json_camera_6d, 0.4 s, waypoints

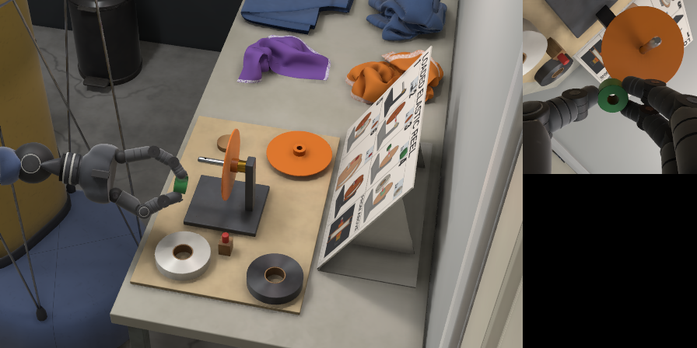R -166 20 1653, 98 16 14, 16 -99 -1, 23, tips 0 -23 176, 15 23 177, -15 23 178. Base. Camera 2097, 1 -72 -70
{"arm": {"position": [-0.166, 0.020, 1.653], "rotation": [-0.132, -0.031, 0.991, 0.158, -0.987, -0.009], "gripper": 0.023, "thumb": [0.000, -0.023, 0.176], "index": [0.015, 0.023, 0.177], "middle": [-0.015, 0.023, 0.178]}, "base": [0.000, 0.000, 0.000]}

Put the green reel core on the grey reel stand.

{"arm": {"position": [-0.174, -0.025, 1.700], "rotation": [0.096, 0.023, 0.995, 0.129, -0.992, 0.010], "gripper": 0.008, "thumb": [0.000, -0.003, 0.168], "index": [0.015, 0.008, 0.173], "middle": [-0.015, 0.005, 0.172]}, "base": [0.000, 0.000, 0.000]}
